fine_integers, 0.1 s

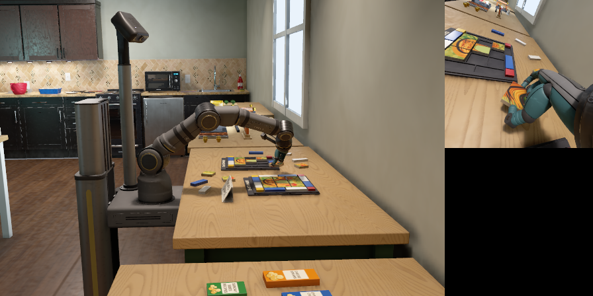R 552 163 40, -32 20 -93, 54 84 0, 28, tips 13 12 91, 13 68 91, 5 37 53. Base. Camera 256 -1689 476, 4 98 -19, 100 -4 -1
55188,16342,3974,-7775,-26547,-1515,2763,1326,1245,9079,1301,6815,9132,514,3721,5345,0,0,0

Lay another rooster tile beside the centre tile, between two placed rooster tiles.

55184,16439,3965,-7777,-26554,-1484,1211,1305,1654,8957,1383,6260,8999,513,3671,5408,-1,2599,0
